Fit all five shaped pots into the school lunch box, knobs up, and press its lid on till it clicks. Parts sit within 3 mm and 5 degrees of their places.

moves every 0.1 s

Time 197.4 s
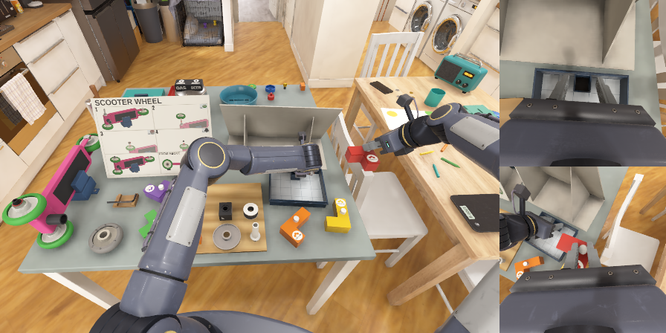C547 R593627381469578555587500549016e595555276 L547670400504582557600500493051e477597337 E513547

R494500500 L491456496499503500500
R487503503500501500500 L483453492499507500500
R476506506500502499500 L472457488498512500500
R465509508500502499500 L463470484497515501500e447479495
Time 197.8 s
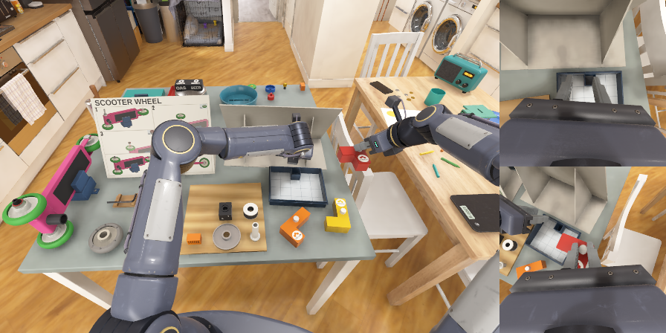C547 R585629383470578555588500548016e593554278 L538652396511584554598500479037e464585335 E513547

R457512511500502500500 L459482481497517501500
R452516513500503500500 L457491480496519501500
R451517513500503500500 L457497480496519501500
R452519512500503500500 L457500480496519501500
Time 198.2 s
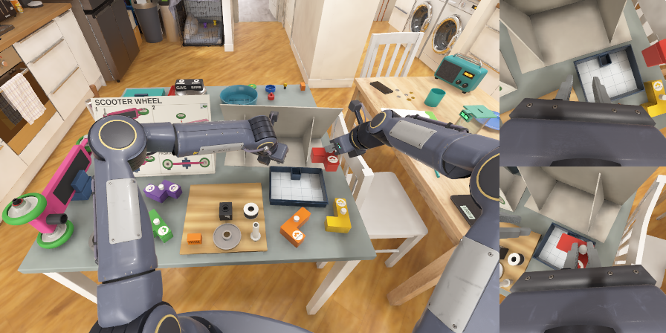C547 R565636389472578556590500544016e583555285 L520648388524586544588500453037e440579330 E513547

R452522513501503500500 L456501479497519502500
R454524512501503500500 L457501480497519502500
R458525511500503500500 L457500480497519502500
R463525510500502500500 L456500479497519503500e458509480
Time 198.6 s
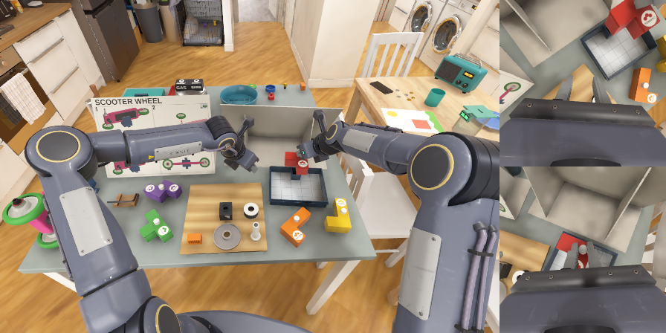C547 R546648395475578557592500540016e570559294 L501648379532589533571500429037e419578321 E513547

R473521507501501500500 L457500479497519503500
R482516504501501500500 L457500479497519503500
R491508501 L458500480498518503500
R497502499 L458500479498519503500
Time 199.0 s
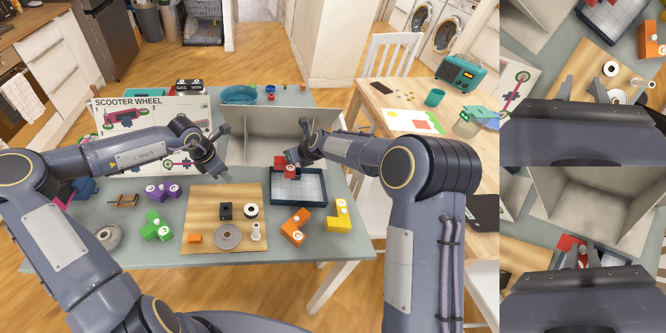C547 R538654397476578558592499539016e564563299 L481649371536591520548500412037e403582311 E513547

L456500479498519503500
L457500480499519503500
R501499499 L455501479499519504500
L456500479499519504500e481511478
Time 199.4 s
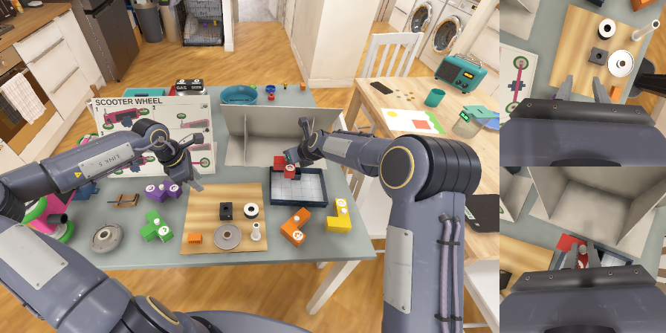C547 R538654398476578558592499539016e564563300 L462649362535593508521500402037e392585299 E513547

L456500480499519504500
L455501480499519504500
L456502480500519504500
L457504480500519504500
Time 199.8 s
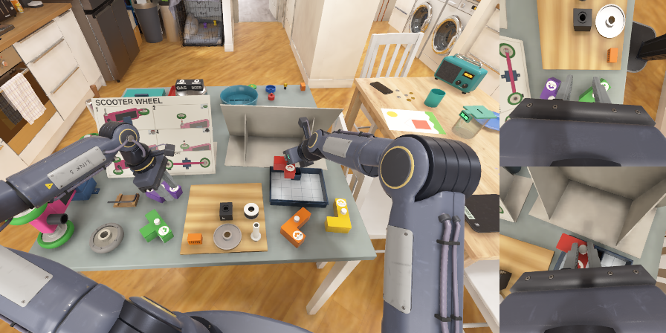C547 R538654398476578558592499539016e564564300 L442650354531595498492501400037e385589289 E513547

L457511480500519504500
L458519480500518504500
L469526481500515503500
L488532484501510502500
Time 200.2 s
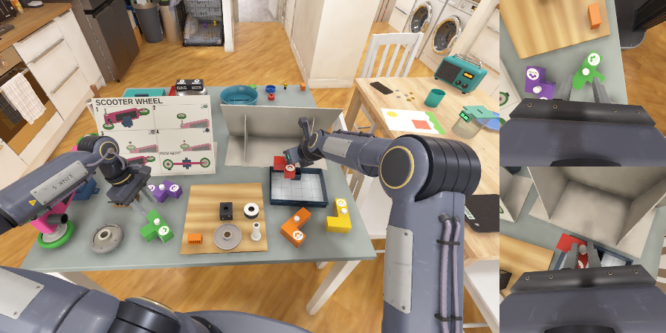C547 R539654398476578558592499539016e564564300 L426660346526596491468500405037e380593280 E513547

L503531489501506501500
L508522494500502501500
L507513497
L504504498
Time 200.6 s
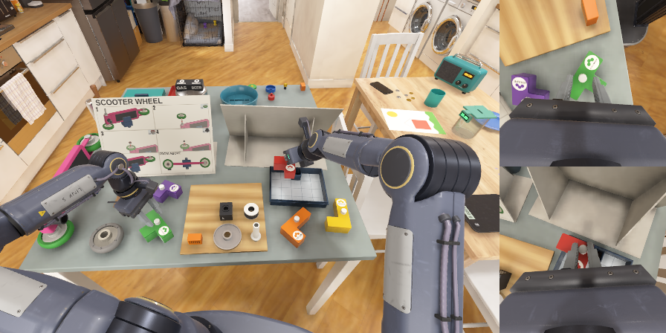C547 R539654398476578558592499539016e564564300 L429668344524597491465500406037e379598280 E513547

hold
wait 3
L501499499
R503499499 L502499499
hold
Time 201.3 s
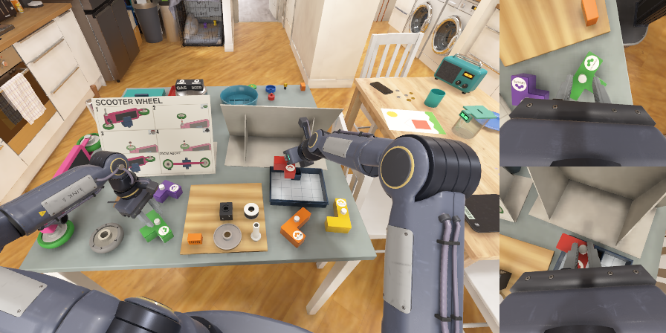C547 R539654398476578558592499539016e564564300 L429668344524597491465500406037e379598281 E513547

hold
hold
R500499490 L502505498e499508502
R500499481500501501500 L503511498
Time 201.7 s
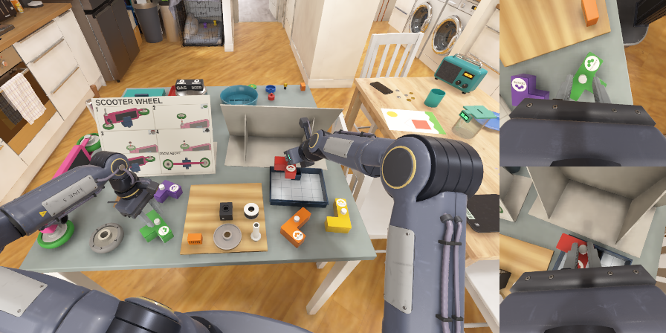C547 R539654396476578558592499539016e564563299 L429669344524597491465500406037e379599281 E513547

R500498473 L503510498
R500498469 L502506498500500500462
R500499474 L502503499
R500499480
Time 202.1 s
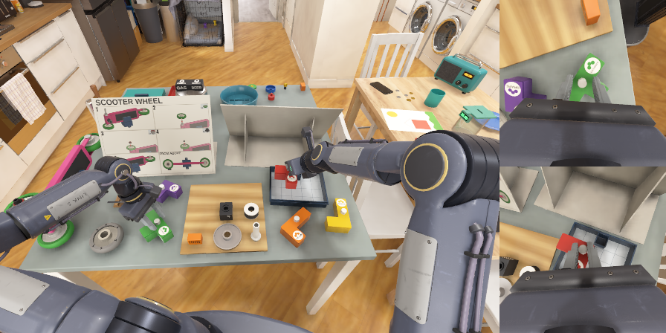C547 R539654385476577559592500538016e567557293 L430673344525596491465500406037e378601282 E513547

R500499490
hold
R501499499500500501500
hold
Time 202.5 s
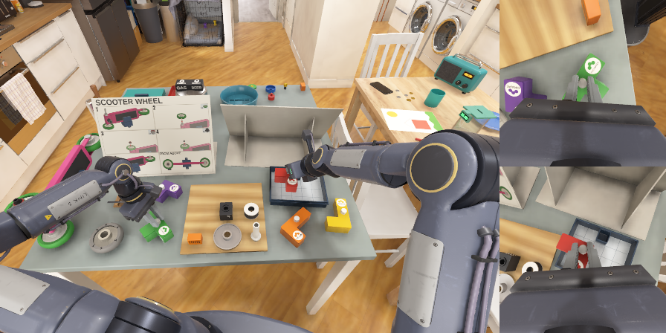C547 R538654383475577558592501538016e568556292 L430673344525596491465500406016e379601282 E513547

hold
hold
R501499507
R502499516
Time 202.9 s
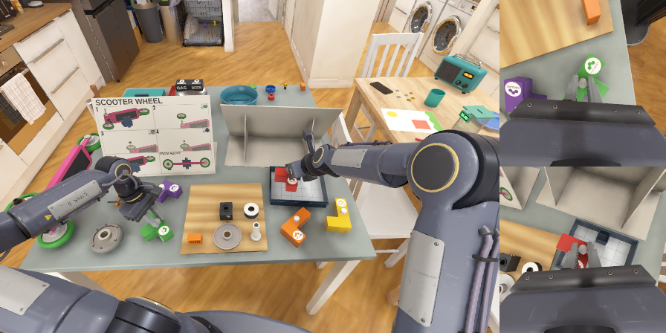C547 R539654384475577558592501538016e568556293 L430673344525597491465500406016e378601282 E513547

R502500524e498514514
R502500528500499500500
R502500524
R502499517
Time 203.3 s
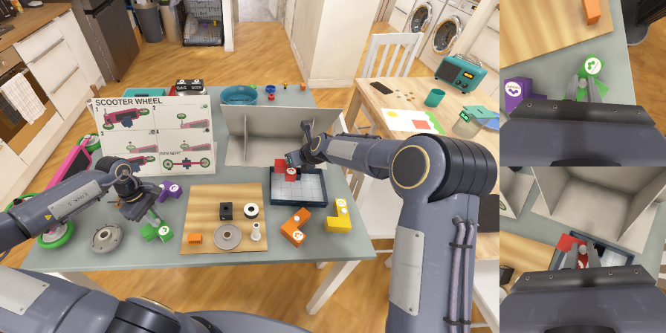C547 R539655395474578558592501539016e566563299 L430673344525597491465500406016e378601282 E513547

R502498508
hold
hold
hold
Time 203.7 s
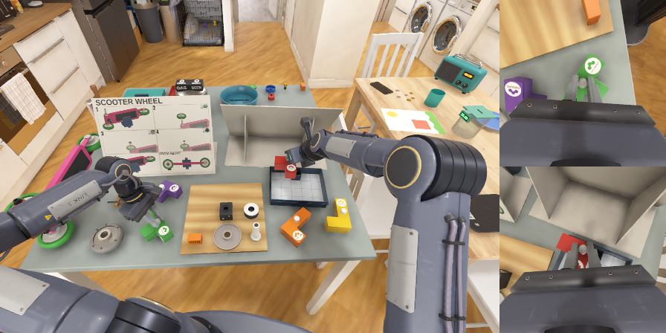C547 R539654398475578558592501539016e566564300 L430673344525596491465500406016e379601282 E513547

R500499491
R499499482
R499499473
R499499468
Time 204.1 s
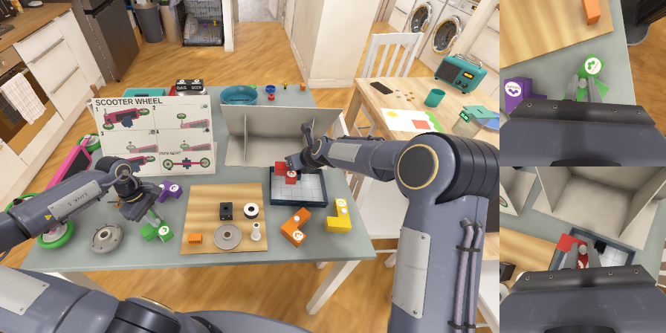C547 R539655389475577558592501539016e567560296 L430673344525596491465500406016e379601282 E513547

R499499473
R499499481
R500499490
R500500496
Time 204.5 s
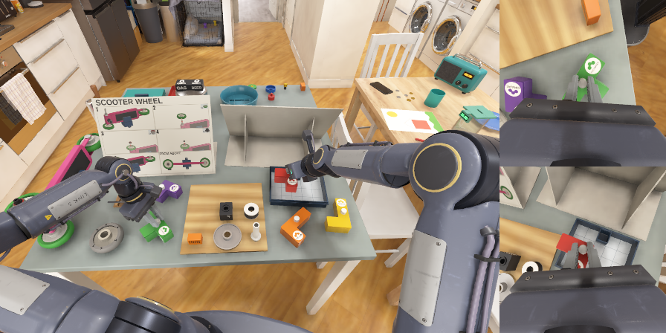C547 R538654383475577558592501539016e569556292 L430673344525596491465500406016e379601282 E513547

hold
hold
R502498507
R502498516
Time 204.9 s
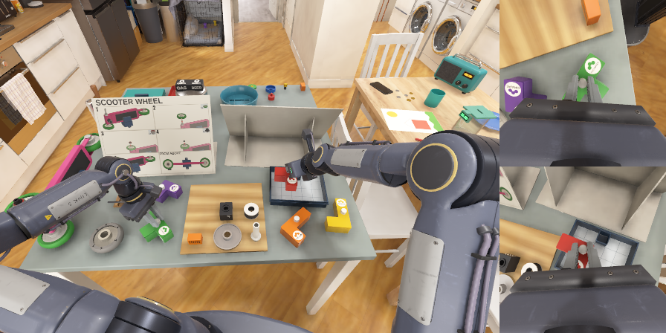C547 R538654385474578558592501539016e568557293 L430673344525597491465500406016e379601282 E513547

R503499524
R503499528
R503499524
R502499517
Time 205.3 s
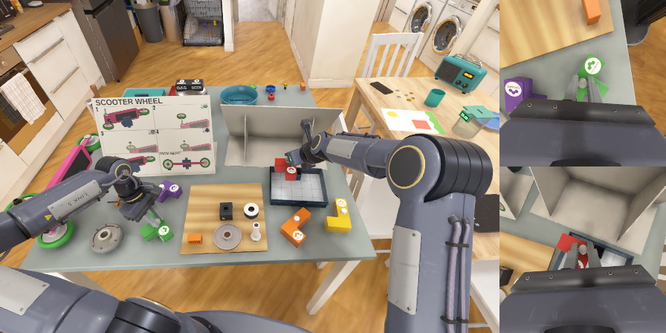C547 R539655396474578558592501539016e566563299 L430673344525597491465500406016e379601281 E513547

R501499508
hold
hold
hold
R499503503 L501490499
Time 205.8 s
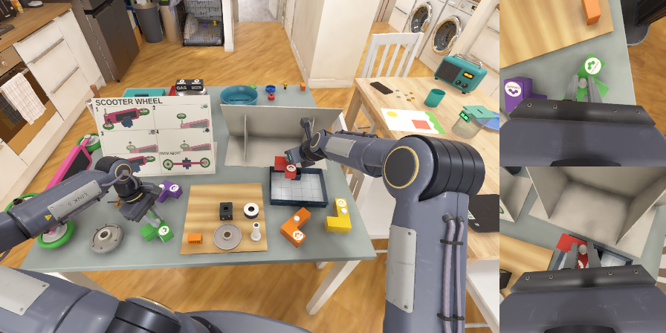C547 R539655398475578558592501539016e565564300 L430673344525596491465500406016e379601282 E513547

R497508507 L501480499
R497513506 L501468499
R499517503 L504459500500498500500
R500519500 L519463505500494500500
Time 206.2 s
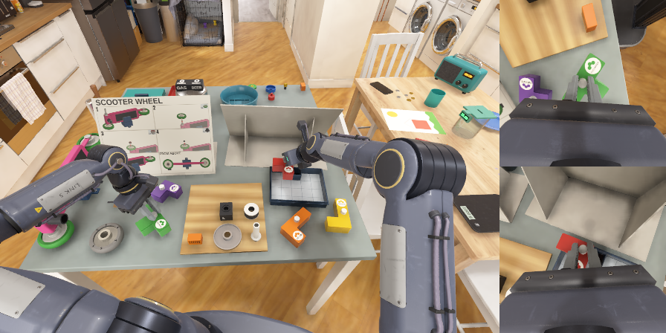C547 R538660400475578558592501539016e564569303 L431661344525597491467500406016e380593280 E513547

R501518499 L536474510500490500500
R501516499 L547485514500487500500
R500515499 L552490515500485500500e516493532
R501512499 L554492516500484500500e519494535
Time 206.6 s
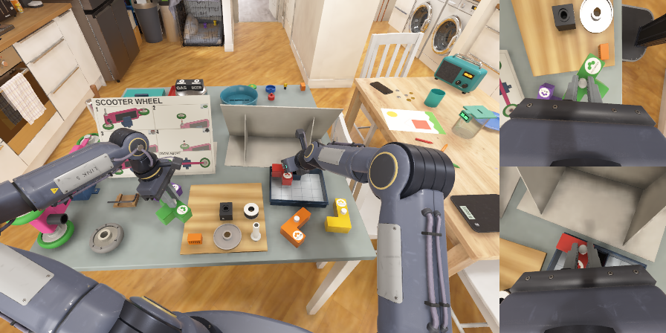C547 R538668401475578558592501539016e565574306 L449653350525597495485499401016e386588291 E513547

R501509498 L553491516501484500500e522492534
R500504498 L553491516501483500500
L553492516500484499500
L549492515500485499500
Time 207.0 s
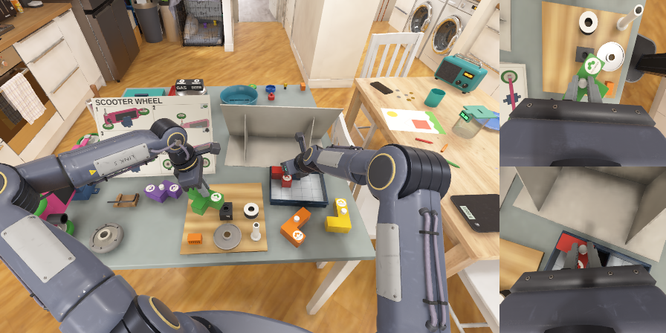C547 R538671400475578558592501539016e565575307 L473650357526597502509499400016e398584306 E513547

L541493511500487500500
R501499499500500500500 L530495508501491500500
L520497505501494500500
L510497502
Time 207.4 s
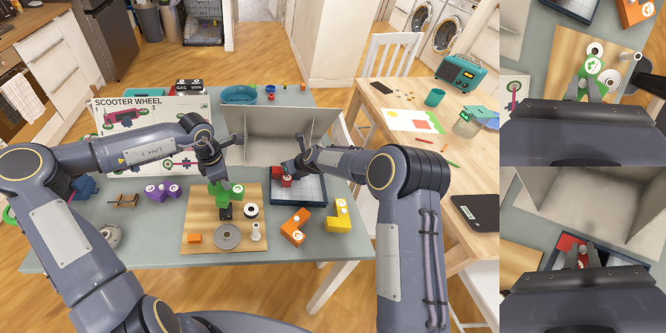C547 R538671400475578558592501539016e565575307 L486648361525597506524500403016e407581314 E513547

hold
hold
hold
hold
R500499499500500500514
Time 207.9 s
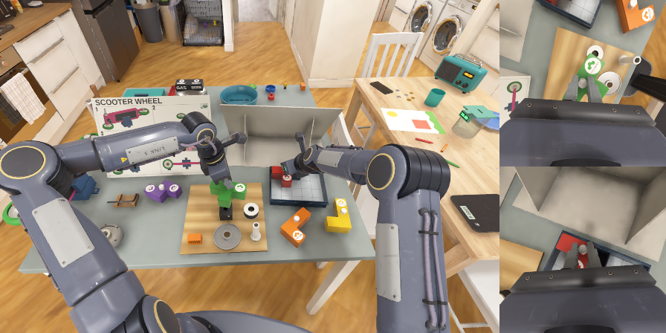C547 R538671400475578558592501539016e565575307 L487648362525597506525500403016e408581315 E513547

hold
hold
hold
hold
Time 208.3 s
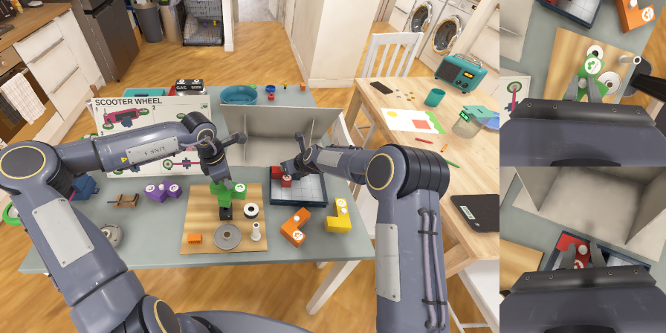C547 R538671400475578558592501539030e565575307 L487648362525597506525500403016e407581315 E513547

hold
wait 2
R501495497
R502488496
R502478493500500500508e502485491
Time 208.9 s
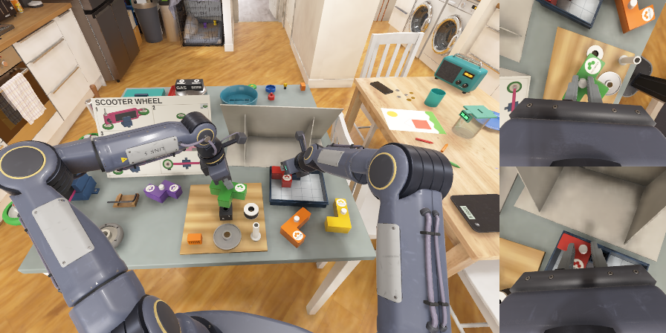C547 R538669400475578558592501539030e565573306 L487648362525597506525500403016e407581315 E513547

R503468489e502478485
R504464480500501500500e501470479 L505499500
R504466468499502499500e500465472 L512499503500499500500
R504474458499502499500e500465469 L522499506500498500500
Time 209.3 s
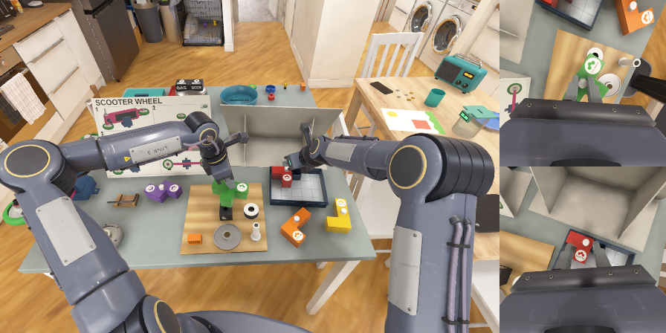C547 R539654391476578558593500538038e566560296 L490648362525597506525500403016e409581317 E513547

R504486452499502499500e501470470 L532500508500497500500
R504494449499503499500e502474470 L541502511500497500500
R504499447499503500500e502478471 L547503513501497500500
R504502446498502500500e501481472 L550503514501496500500
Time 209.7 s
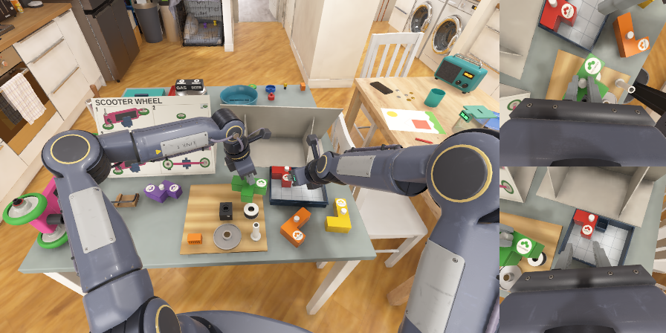C547 R540651369479579558594500534038e566548282 L507649368525597507529499404016e423584327 E513547

R504503447498502499500e501483475 L550504514501496500500
R503509449498503499500e501488480 L550506515500496500500
R502516452e502494489 L551507515500496500500
R501524466499502499500e502503505 L547508514501497500500
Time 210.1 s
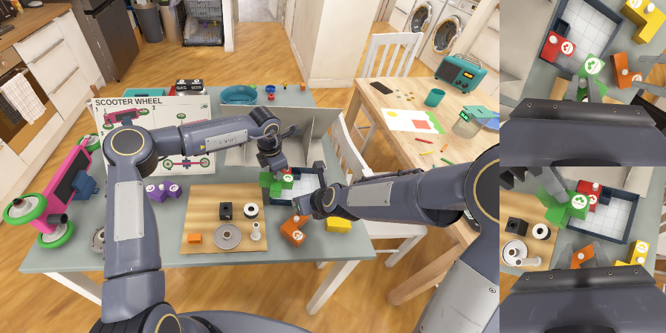C547 R541655347482580557595500531038e567542273 L529652374524597508535499406016e444589336 E513547

R498529488e502514523 L540507512501497499500
R496529502 L531506509501497499500
R496521507 L522504506
R497512505 L513501503500499500500
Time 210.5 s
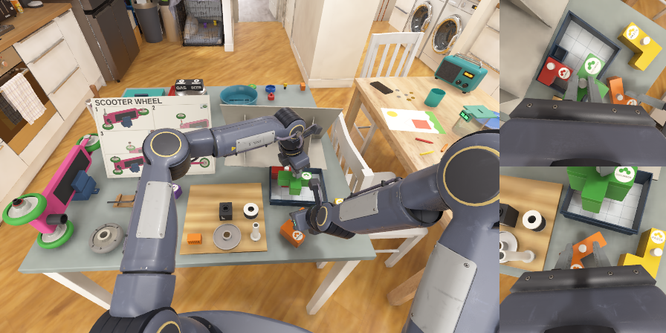C547 R540666346483581557596499530038e567548283 L543655378524597510538500408016e459593338 E513547

hold
hold
R500499499
hold
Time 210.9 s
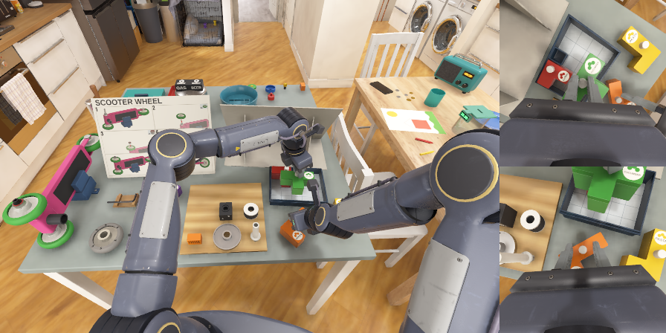C547 R540668347483581556595499530038e568549284 L544655379524597510539500408016e460593338 E513547

hold
hold
R499499499 L499499499
hold
L499499499
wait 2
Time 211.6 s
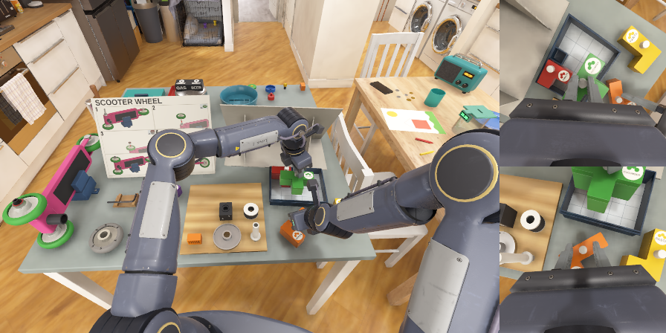C547 R540668347483581556595499530038e567549284 L544655379524597510539500408016e460593338 E513547

R499506500 L504503501501500500500
R498511501500500501500e506511512 L509508502
R499510501e507510511 L508513502501500500500
R499507500500500500462e503507507 L505516501
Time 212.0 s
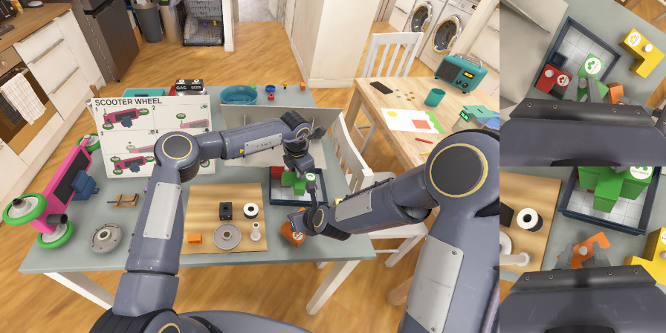C547 R539671347482581556595500530038e569553288 L547659380524597511539501408016e463595338 E513547

R499503499 L502518499
L500519499
L499517499
L499515499
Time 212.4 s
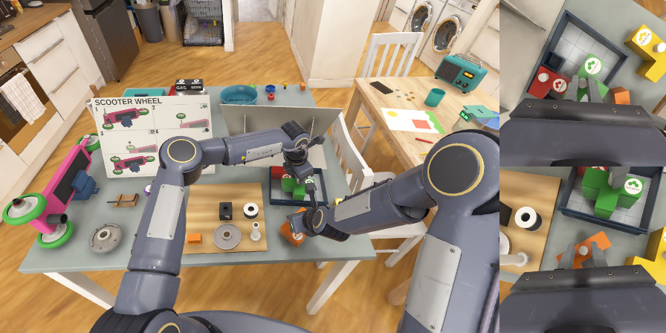C547 R539672347483581556595500530024e569553289 L547667380524596511539501408016e464600339 E513547

L500511499
L500509499
L499505499
hold
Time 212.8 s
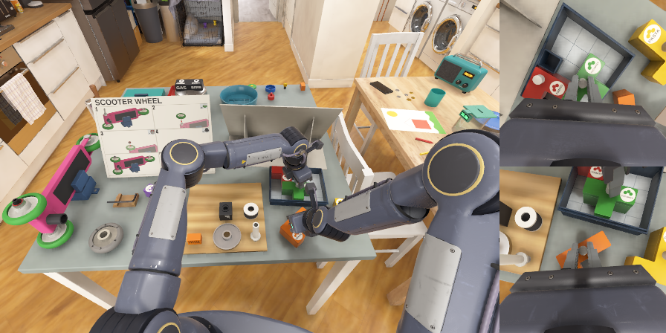C547 R539672347482581556595500530017e569553289 L547672380524596511539501408016e464602340 E513547

hold
L500499499501500500514
hold
hold
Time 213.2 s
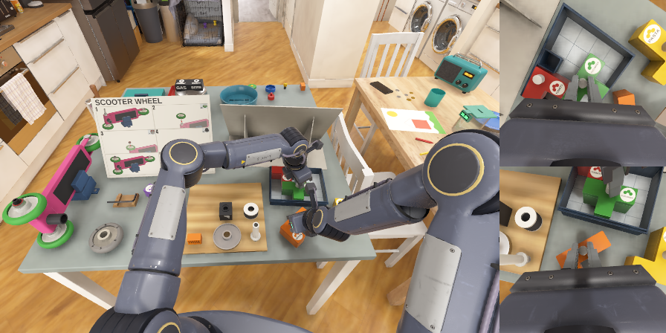C547 R539672347483581556595500530017e569553289 L547672380524596512539501408016e464602340 E513547

hold
hold
hold
hold
L499499499
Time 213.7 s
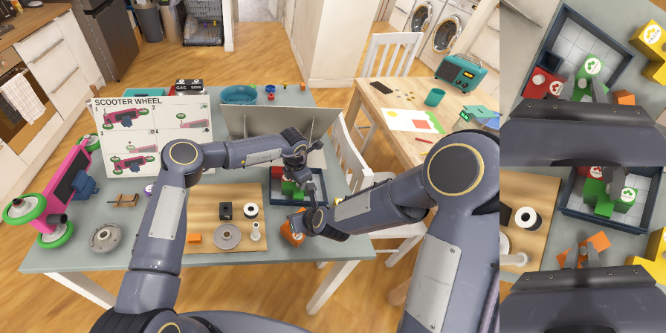C547 R539672347482581556595500530017e569553289 L547672380524596512539501408030e464602340 E513547

R500496499 L498495499
R500488499 L497487498
R499477499 L494477497
R499467499 L489468496500499500500
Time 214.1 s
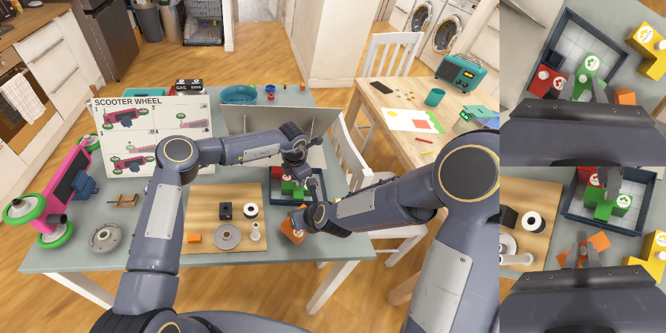C547 R539665347482581556595500530017e568550284 L545665380524596512539501408030e462598339 E513547

R498464503500498500500 L480462497500498499500
R496467510500493500500 L470461498500497499500
R493476518500488500500 L461468500500495499500
R492486524500485500500 L455477500501494498500e456486490
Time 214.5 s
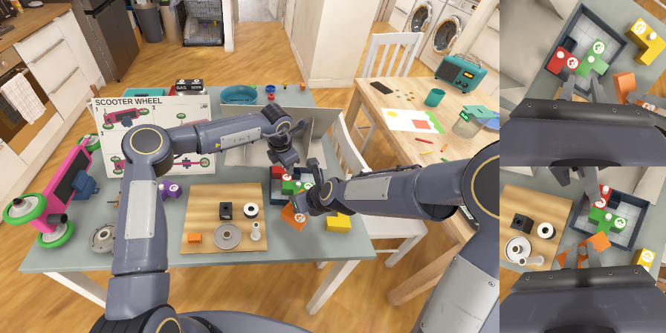C547 R537653353475581553591500542017e568544276 L531650380525596514545501411030e450589336 E513547

R491494526500483500500 L449485500501494498500
R491497526500482500500 L448490499501494498500
R491498525501482500500 L448492499501493498500
R491499524501483501500 L448493499501493498500
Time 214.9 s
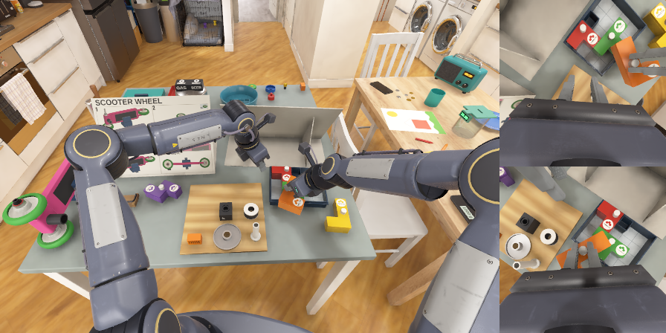C547 R533653365462581545576500565017e577551284 L508646380527594519554501416030e429583329 E513547

R492500525501483501500 L447492500501493498500
R492501525500483500500 L448492500501494498500
R492502522500484500500e508527523 L449493499501494498500
R493502519501486500500 L448493500501493498500
